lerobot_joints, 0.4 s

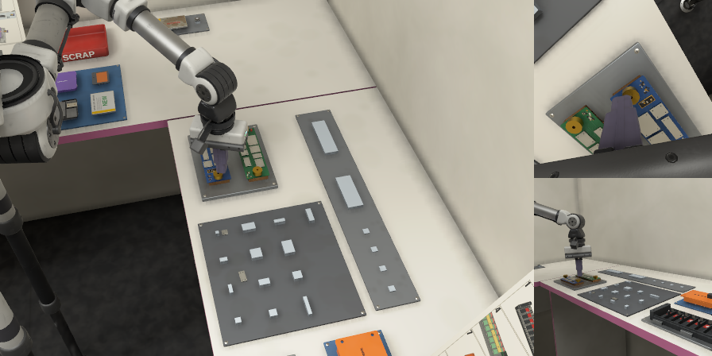R joints -74 105 104 132 88 70 63, 589 68 55, 0 0 -100, -88 48 0, 0. Torso joints 664. Base. Camera 389 -861 1018, 21 65 -73, 95 -31 0
{"j1.pos": -73.8, "j2.pos": 104.7, "j3.pos": 104.3, "j4.pos": 131.6, "j5.pos": 87.9, "j6.pos": 69.9, "j7.pos": 63.3, "grip.pos": 0, "t1.pos": 663.7, "forward.pos": 0.0, "left.pos": 0.0, "turn_left.pos": 0.0}

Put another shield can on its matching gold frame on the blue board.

{"j1.pos": -59.4, "j2.pos": 103.4, "j3.pos": 103.5, "j4.pos": 134.6, "j5.pos": 89.3, "j6.pos": 71.1, "j7.pos": 70.6, "grip.pos": 28, "t1.pos": 663.7, "forward.pos": 0.0, "left.pos": 0.0, "turn_left.pos": 0.0}
